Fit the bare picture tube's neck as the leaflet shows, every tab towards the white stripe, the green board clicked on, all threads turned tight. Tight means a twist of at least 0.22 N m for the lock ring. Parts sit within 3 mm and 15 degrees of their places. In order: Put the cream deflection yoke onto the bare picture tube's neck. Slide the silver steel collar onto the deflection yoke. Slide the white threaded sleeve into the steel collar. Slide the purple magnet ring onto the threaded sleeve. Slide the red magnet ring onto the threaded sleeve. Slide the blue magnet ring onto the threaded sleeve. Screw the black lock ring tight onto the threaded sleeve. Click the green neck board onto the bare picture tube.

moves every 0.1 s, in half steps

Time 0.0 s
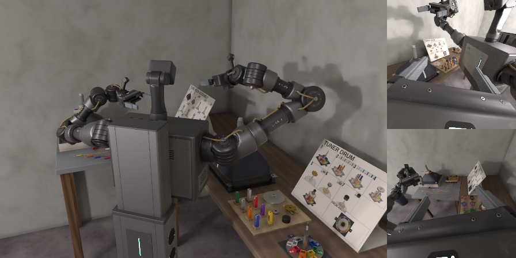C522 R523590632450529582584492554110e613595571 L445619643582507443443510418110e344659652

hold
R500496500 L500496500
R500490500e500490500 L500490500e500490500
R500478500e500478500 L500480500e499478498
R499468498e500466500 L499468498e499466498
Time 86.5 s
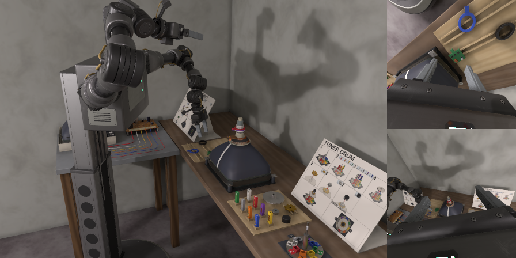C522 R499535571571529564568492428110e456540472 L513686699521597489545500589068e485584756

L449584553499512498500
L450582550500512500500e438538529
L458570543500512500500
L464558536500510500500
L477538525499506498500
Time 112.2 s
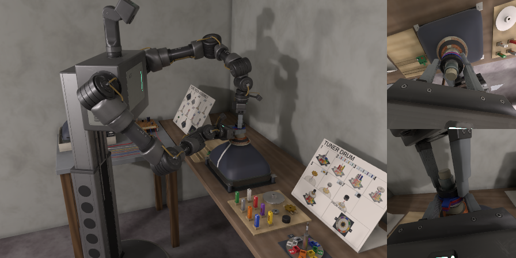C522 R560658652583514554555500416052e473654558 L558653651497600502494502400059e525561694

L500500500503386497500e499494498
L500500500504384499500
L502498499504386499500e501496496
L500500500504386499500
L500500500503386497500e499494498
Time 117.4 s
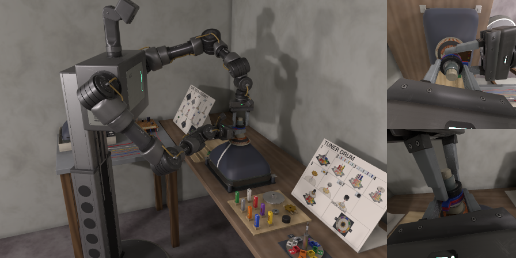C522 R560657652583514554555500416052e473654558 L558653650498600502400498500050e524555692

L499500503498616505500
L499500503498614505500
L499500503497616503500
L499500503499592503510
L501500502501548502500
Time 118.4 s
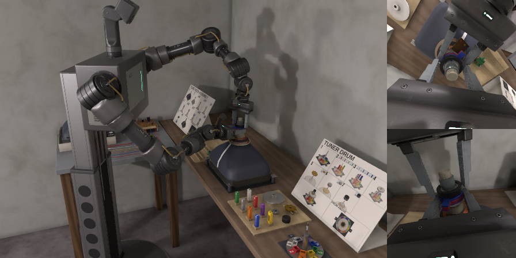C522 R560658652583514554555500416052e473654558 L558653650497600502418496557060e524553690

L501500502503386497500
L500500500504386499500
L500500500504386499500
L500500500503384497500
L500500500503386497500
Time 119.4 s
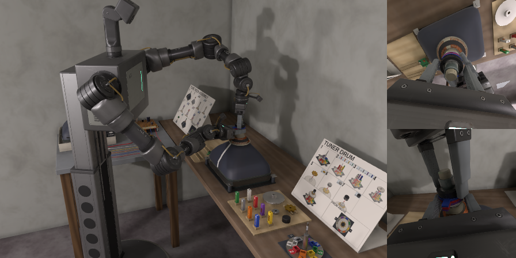C522 R560658652583514554554500416052e473654558 L558653651497600502486502401060e525562694

L500500500504384499500e499490496
L500500500504384499500
L502498499503386497500e500498500
L500500500503384497500e499502504
L500500500503386497500e500498500
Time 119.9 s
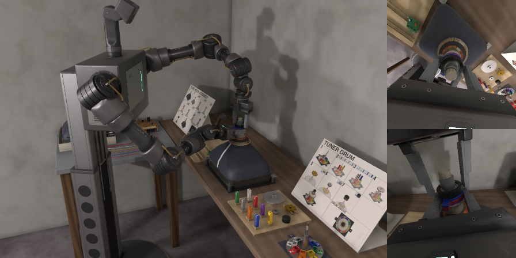C522 R560658652583514554555500416052e472654558 L558653651497600502577504436060e525561694

L500500500504384499500e500500500
L500500500504384499500e499496498
L499500498504386499500e499498498
L499500498503386497500
L500500500503384497500e500500500
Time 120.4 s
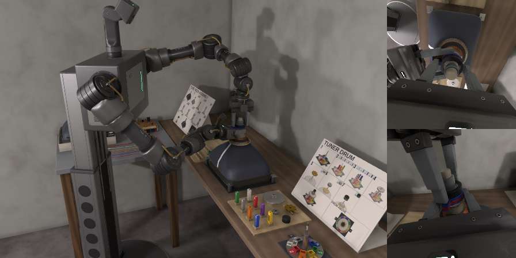C522 R560658652583514554555500416052e473654558 L558653650497600502595502532060e525562694

L501500502504384499500
L500498500504384499500e499494498
L499500498503384497500e500500500
L499500498503384497500
L500502500504386499500e501510504
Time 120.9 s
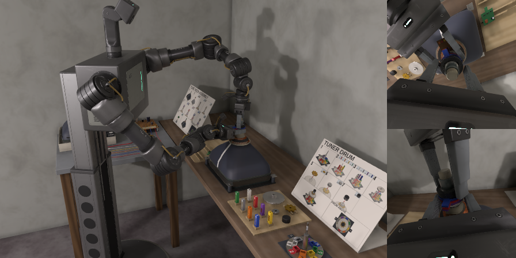C522 R560658652583514554555500416052e473654558 L558653650497600502521499598060e525562695

L501500502504410499500e499494498
L500500500502452499500
hold
hold
hold
L500500500500500500485
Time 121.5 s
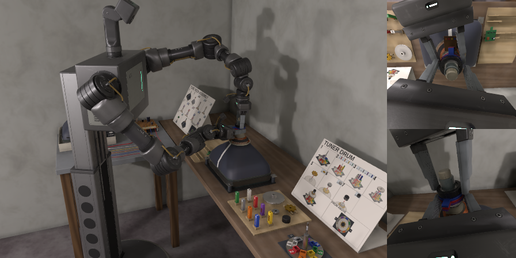C522 R560658652583514554554500416052e473654558 L558653651497600502490497599060e525562694

hold
hold
hold
L500500500500526500500
L500500500498568501493
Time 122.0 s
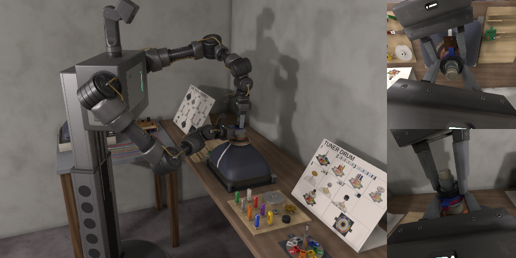C522 R560658652583514554555500416052e473654558 L558653651497600502496498600051e525562694

L500500500497602503500e497480492
L500500500497614503504
L500500500497616503500
L500500500497616503500e496476489
L500500500495616504500e498486494
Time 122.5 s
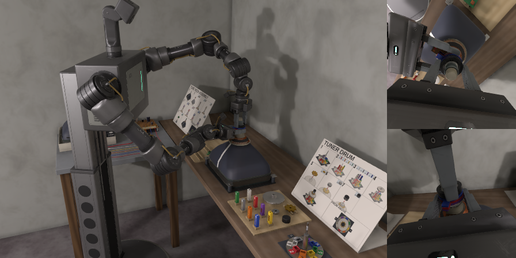C522 R560657652583514554554500416052e473654558 L558653651498600503580500560050e525557692

L500500500495614504500
L498500501497614503500e500500500
L498500501498616505500
L497500499498614505500e501504497
L497500499498616505500
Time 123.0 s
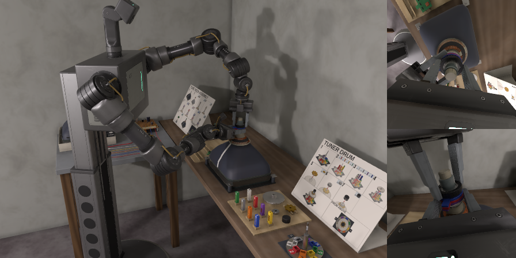C522 R560657652583514554554501416052e472654558 L558653651498600502593503464050e524555692

L498500501498616505500e502506499
L498500501498616505500
L498500501499616504500e501504497
L498500501499616503500
L498500501499614503500e501502497
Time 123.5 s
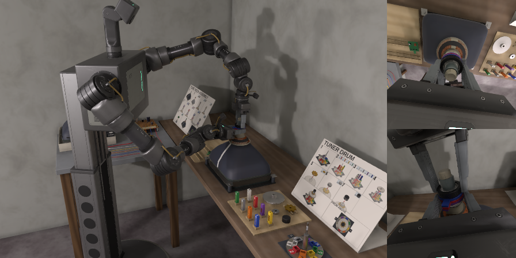C522 R560657652583513554555500416052e472654558 L558653651498600502517502402050e524556692

L498500501499614503500
L498500501499616504500e501504497
L498500501498616505500
L498500501497614503500e502504499
L498500501497616503500
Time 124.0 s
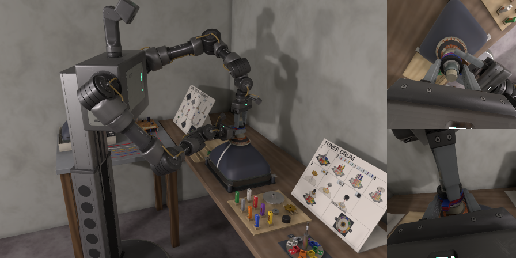C522 R560657652583514554555500416052e473654558 L558653651497600502425499434050e525556692

L498500501497616503500e501502502
L498500501497616503500
L498500501497614503500e501504502
L498500501497614503500
R502500499500500500500 L498500501497614503500
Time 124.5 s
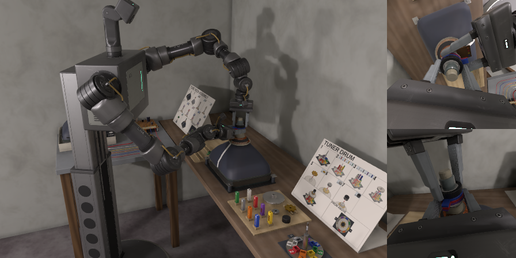C522 R560657652583514554555500416052e472654558 L558653651498600502404497529050e524555692

L498500501498616505500
L498500501499592504510
L498500501499548503500
L498500501501514502500
hold
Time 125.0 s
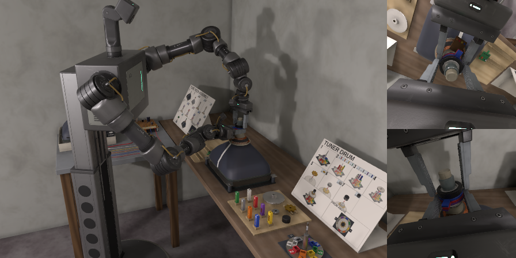C522 R560657652583514554555500416052e473654558 L558653651497600502439497579060e524552690

hold
hold
L502500499500476500500
L500500500502434499500
L500500500504402499500
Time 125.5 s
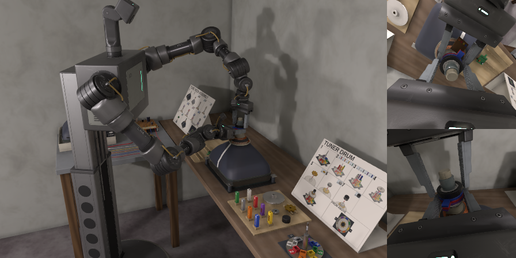C522 R560658652583514554555500416052e473654558 L558653651497600502424496565060e524553690

L500500500503392497500
L502500499503390497500
L500502500504390499500
L500500500504390499500
L500500500503388497500
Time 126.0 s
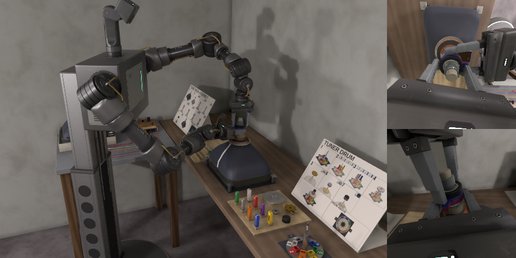C522 R560658652583514554555500416052e473654558 L558653651496600502403497474060e525560693

L502500499503388497500
L500500500503388497500e501506502
L500500500504390499500
L499500498504390499500e499496498
L500500500504390499500e499496498
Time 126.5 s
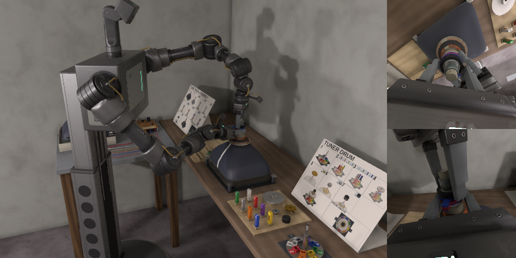C522 R560658652583514554555500416052e473654558 L558653651497600502469501405060e525562694

L500500500505390496500e499494498
L500500500503388497500e500498500
L500500500503388497500
L500500500504388499500e501498496
L500500500504390499500
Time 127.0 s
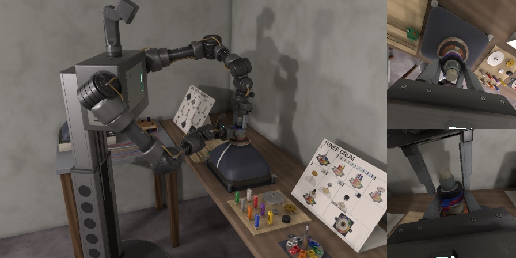C522 R560657652583514554555500416052e473654558 L558653651497600502561504421060e525562694

L501498497504412499500
L500500500502456499500
hold
hold
L499500498500500500500
hold
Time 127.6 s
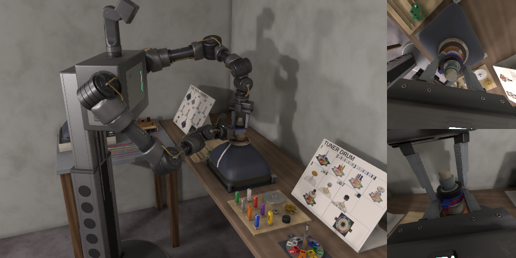C522 R560657652583514554555500416052e473654558 L558653651497600502587504451060e526563694

hold
L500500500500500500481
hold
hold
hold
L498500501500506500500
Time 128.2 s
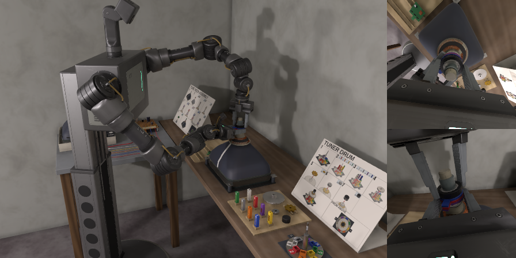C522 R560657652583514554555500416052e473654558 L558653651497600502587504451051e526563694

L498500501498540501500
L498500501497576503500e498482494
L498500501497594503500
L500500500497598503500
L500500500497598503500
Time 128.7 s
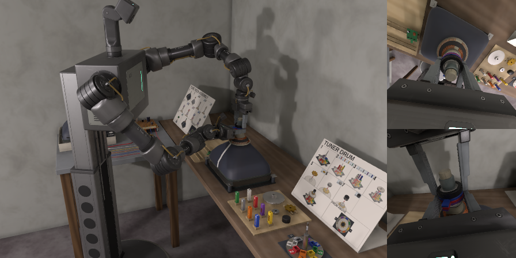C522 R560657652583514554555500416052e473653558 L558653651497600502544503410051e525560693

L500500500497598503500
L500500500496598501500e496476489
L500500500496598501500e497484492
L500500500497600503500e499496498
L500500500497600503500
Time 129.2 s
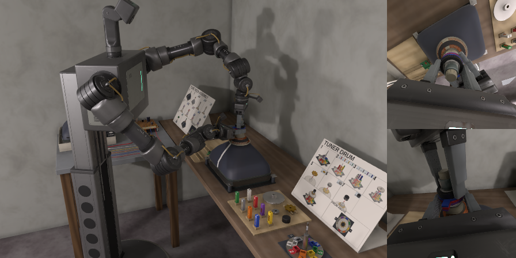C522 R560657652583514554555500416052e473654558 L558653651497600502459501409051e525556692

L500500500497598503500e501504502
L500500500497594503500
L500500500497574503500
L500500500499550503500e500500500
L500500500499536503500
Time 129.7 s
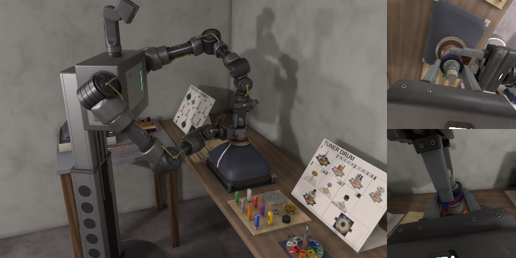C522 R560657652583514554555500416052e473654558 L558653651497600502410499457051e525556691

L498500501499534503500e501504502
L498500501499534503500
L498500501499534503500
R500500500500500500500 L500500500500492500500
hold
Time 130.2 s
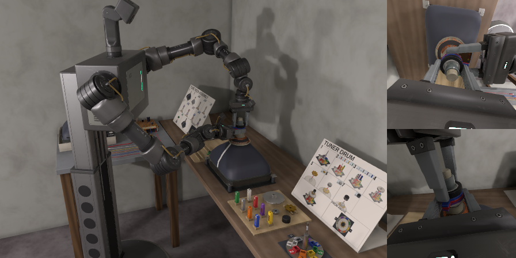C522 R560657652583514553554500416052e472654558 L558653651497600502403498476051e525556692

hold
hold
hold
R500500500500502500523 L500500500500498500515
hold
hold
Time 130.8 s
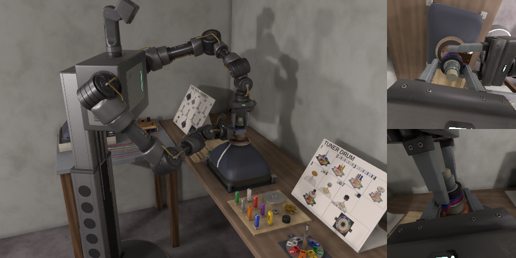C522 R560657651583514554555500416066e473654557 L558653651497600502404498471066e525556692

hold
L500498500
hold
hold
hold
R488498491 L500486500
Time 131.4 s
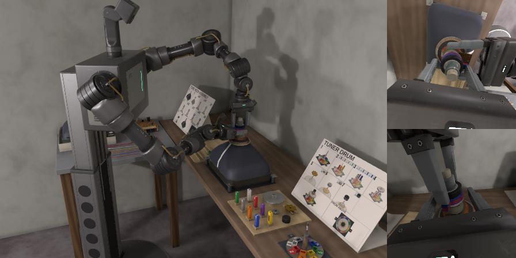C522 R560657652583514554554500416075e472654558 L558653651497600502405498470066e525556692

R472494482 L500468500
R457492471 L495442504
R448492464 L488428509500496500500
R443490461 L479442525497484499500
R442490464 L472468540495472498500
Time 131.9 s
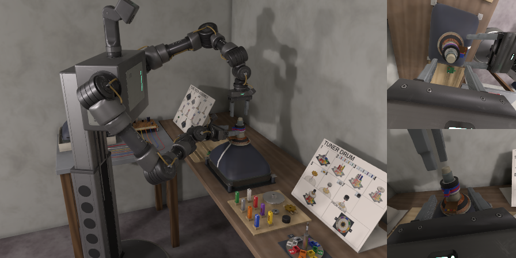C522 R548655643583514554554500416075e467658549 L556640654498600501407498463066e521548697

R434490460 L466490553495466498500
R428488456 L462504559495464498500
R430488455 L460512555494462496500
R443488461 L463518550494462496500e470514575
R458492473 L466526547494462496500
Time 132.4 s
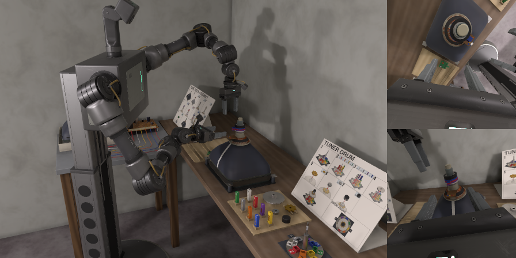C522 R531652633583514554554500416075e458663537 L546642668502600496424499435066e514550717

R474496482 L470534545494464496500
R488498491 L475542541496464495500
L476548539496462495503
L478554534496462495500
R500500500 L481560530495464493500
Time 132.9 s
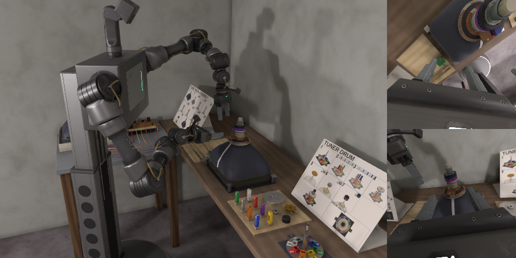C522 R529652631583514554554500416075e455664535 L540654678509599493449499414069e508559731

L482566528497464492500
L482570528498462494500e492540520
L484570527498462494500
L484570527499462492500
L484568525499464492500e490564521
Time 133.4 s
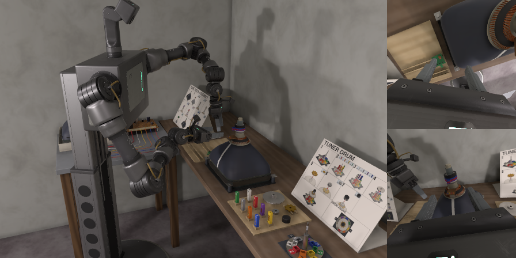C522 R529652631583514554554500416075e455665535 L536672685517598496481499402069e506570736

L484570527499464492500
L483570530499462492500
L483570530501462491500
L484568527502462493500
L484570527502464493500
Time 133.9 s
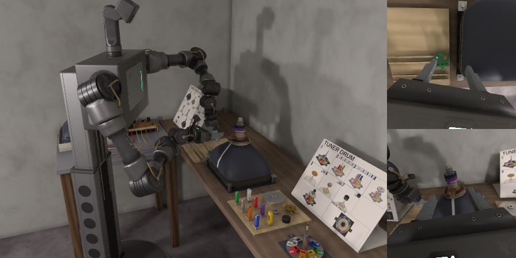C522 R529652631583514554554500416075e455664535 L532690692524597503514500401069e504585739

L484568527502464493500
L484564525502466493500
L487552522502472493500
L489540517501478496500
L493526511501484497500
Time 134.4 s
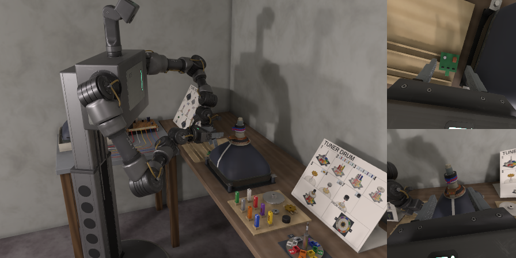C522 R529652631583514554554500416075e455664535 L529704698526596511539500408069e503595738

L496516506
L499508503500496500500
hold
L500500500
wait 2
L498512501
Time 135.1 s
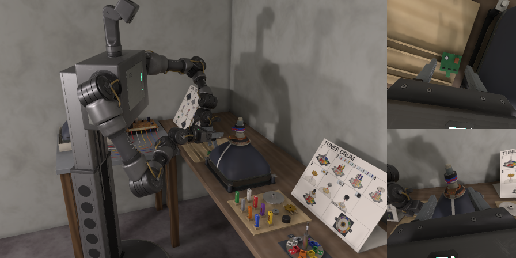C522 R529652631583514554554500416075e455664535 L528705698526596512542500409069e503597738

L498524501
L498534501
L500536500501500497500
L500532500
L500524500
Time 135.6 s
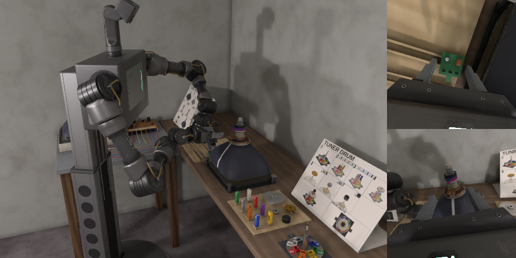C522 R529652631583514554554500416075e455664535 L528713699527595513542500409069e503602736

L499514498
hold
hold
L500500500500502500475
hold
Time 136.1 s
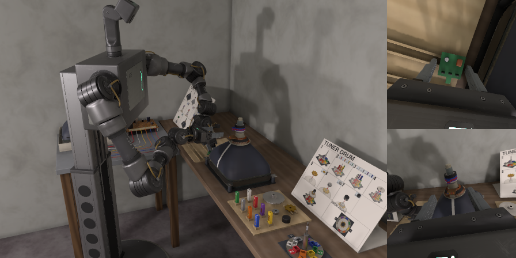C522 R529652631583514554554500416075e455664535 L528715698527595512541500409065e503604736

hold
hold
hold
hold
L500484500
L501462497
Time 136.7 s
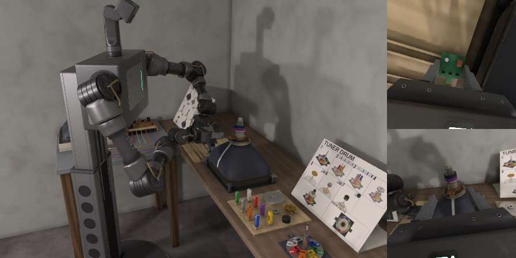C522 R529652631583514554554500416075e455664535 L528713699527595512541500409053e503603736

L504432494
L508410486
L514396476e521436494
L522392466501502502500
L525390463
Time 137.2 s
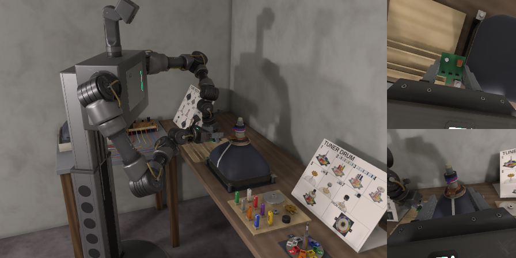C522 R529652631583514554554500416075e455664535 L532689693527596511540500408053e506590737

L525388463501502502500
L523390464502502499500
L523390464502504499500e522420468
L524390461e520402463
L526392461501502502500e515398458
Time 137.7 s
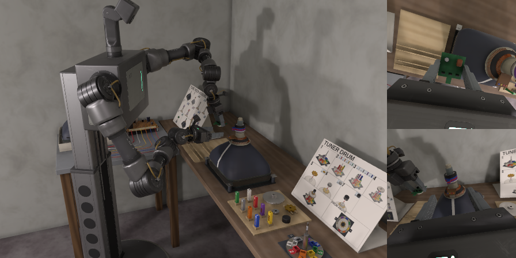C522 R529652631583514554554500416075e455664535 L538661684528595511538500407053e511570730

L527394458501502502500e508396457
L532398452e505406456
L537412439500504500500e510422441
L547428425e515428424
L554452414500504500500e523448411
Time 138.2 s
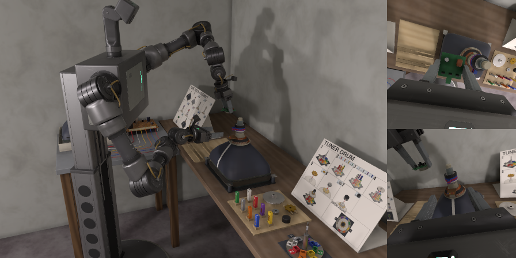C522 R529652631583514554554500416075e455664535 L547639669527596511535500406053e514548716

L559472410500504500500e528472407
L551494419
L542506435499502498500
R499500503500498500500 L528508456
L518506472
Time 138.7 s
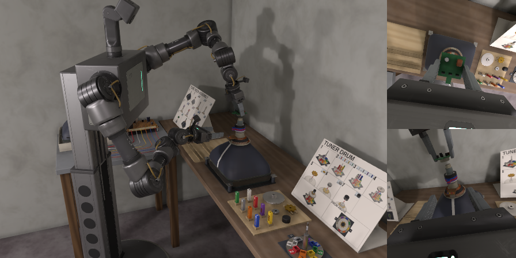C522 R529652631583514554555500416075e455664535 L558638652528596510533500406053e520545697

L508504486
hold
hold
hold
L498506501
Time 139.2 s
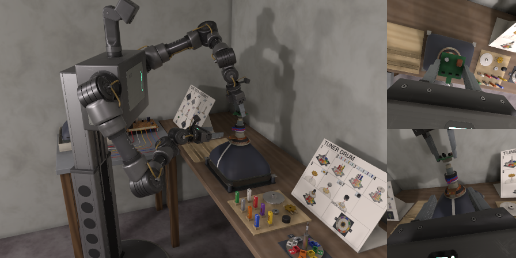C522 R529652631583514554555500416075e455664535 L559638651528595510533500406053e521546695

L496512499
L496516499
L497516499500502500500
L500516500
L500514500
